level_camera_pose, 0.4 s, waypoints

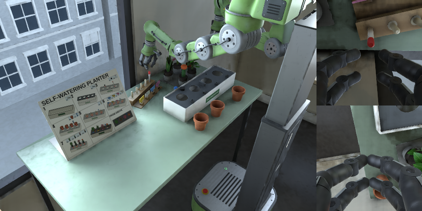R 373 716 1589, 0 100 0, -78 0 -63, 0, tips 19 -8 146, 18 4 146, -18 6 146, -18 -7 146. L -69 795 1438, -13 99 11, -68 0 -73, 24, tips 18 20 147, 18 -20 147, -18 -19 146, -18 19 146. Base. Camera 1744, 0 61 79, 100 0 0
R593679647500600500422500437000t500500500i500500500m500500500r500500500 L483699610487599511432500427024t500500500i500500500m500500500r500500500 B500500500

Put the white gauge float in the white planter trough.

Rt500503499i500496499m500496498r500504498 L483699609487599511432500427022t500499499i500501500m500501500r500499500
